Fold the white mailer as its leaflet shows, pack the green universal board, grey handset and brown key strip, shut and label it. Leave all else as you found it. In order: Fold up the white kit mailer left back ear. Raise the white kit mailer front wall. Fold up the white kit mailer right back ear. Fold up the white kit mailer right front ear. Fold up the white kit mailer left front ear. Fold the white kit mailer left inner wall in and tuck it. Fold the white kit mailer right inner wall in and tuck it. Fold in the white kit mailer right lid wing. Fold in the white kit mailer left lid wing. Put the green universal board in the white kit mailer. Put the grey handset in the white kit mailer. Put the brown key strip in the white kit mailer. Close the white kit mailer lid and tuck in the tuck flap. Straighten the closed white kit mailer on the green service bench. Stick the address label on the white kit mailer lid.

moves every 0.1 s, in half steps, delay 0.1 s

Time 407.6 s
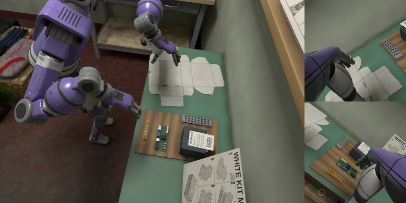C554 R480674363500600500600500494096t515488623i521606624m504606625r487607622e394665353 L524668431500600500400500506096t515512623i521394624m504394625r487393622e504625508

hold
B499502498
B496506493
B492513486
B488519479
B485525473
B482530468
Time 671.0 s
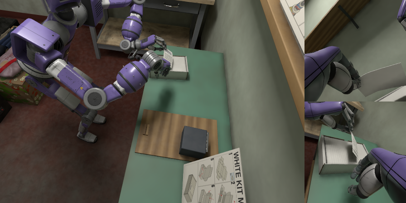C554 R520696438499600505562496578016t515531625i521562626m504562625r487563622e450672375 L527689484590544502456590499000t515460623i520449625m505448625r487453621e484649544

hold
hold
L501508498500496500500
L501516496500492500500
L501522496499492502500
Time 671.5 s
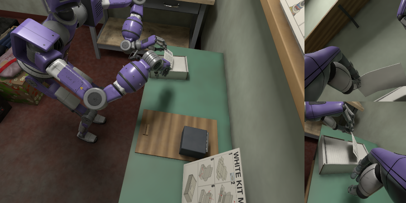C554 R520696438499600505562496578016t515531625i521562626m504562625r487563622e450672375 L528690484590544504456590499000t515460623i520449625m505448625r487453621e485650543

R500500503 L501524498e502522491
R506500522 L495530504499502502500e495524504
R516504545 L490534510500510503500
R526508572 L488538513500514503500
R531510589 L486538512500516503500
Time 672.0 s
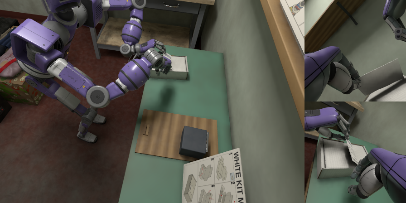C554 R522697444499600505562496578016t515531625i521562626m504562625r487563622e452672378 L526698484589545502455589499000t515460623i520449625m505448625r487453621e485655542

R533510595 L486538509500516503500
R532512590498500499500 L487534508500514503500
R522524567 L492520507
R514536541
R506538515
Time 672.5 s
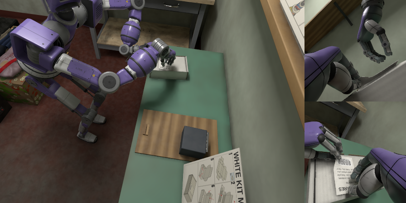C554 R530701464499600504562497579016t515531625i521562626m504563625r487563622e461670397 L524705486588547493454589504000t515460623i520449625m505448625r487453621e482657546

R501532506
R500524500
R500520500
hold
R501518498
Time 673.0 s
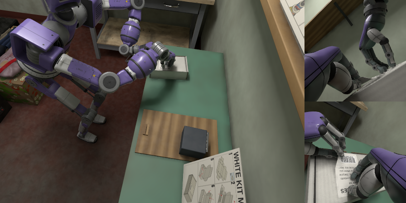C554 R530706466500600505562496579016t515531624i521562626m504563625r487563622e460673399 L523705486588547493454589504000t515460623i520449625m505448625r487453621e482657546

hold
hold
Lt502492498i500506498m500503498
Rt499501500 Lt501497499i500502499m500501499
Lt500501500i500499500m500499500r500499500
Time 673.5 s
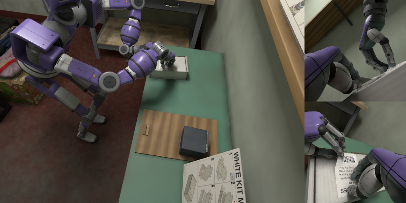C554 R530706466500600504562497579016t516531624i521562626m504563625r487563622e460673399 L523705486588547493454589504000t515460624i520449626m505448625r487453621e482657546

Lt500501500i500499500m500499500r500498500
Lt500502500i500498500m500498500r500497500
R500518500 Lt500503500i500497500m500497500r500497500
Lt500507500i500493500m500493500r500493500
Lt500510500i500490500m500492500r500489500
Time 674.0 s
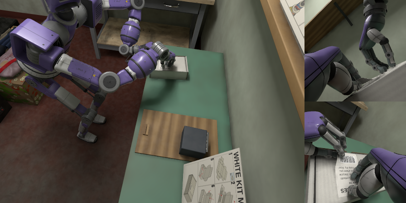C554 R530706466500600504562497579016t515531624i521562626m504563625r487563622e460673399 L523705486588547493454589504002t515463624i520446625m505445625r487449621e482657546

Rt499501501 Lt500510500r500489500
Lt500509501
Lt500508501m499499500
L500500500t500508501
L500496500t500509501i501500500
